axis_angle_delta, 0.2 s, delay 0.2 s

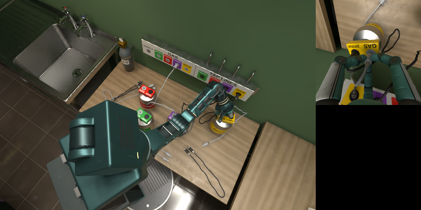R 637 4 249, 23 -12 -97, -7 99 -14, 12, tips 0 -14 149, 14 8 149, -11 7 149. Base. Camera 105 -143 1293, 20 35 -91, 84 -54 -2

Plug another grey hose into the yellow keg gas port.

position: 0.0 -0.1 -0.9; rotation: -0.13 0.99 -0.07 0.4; gripper: 4.2; thumb: 0.0 3.5 -2.8; index: -4.2 -2.4 -4.6; middle: 4.2 -2.4 -4.7
base: 0.0 0.0 0.0
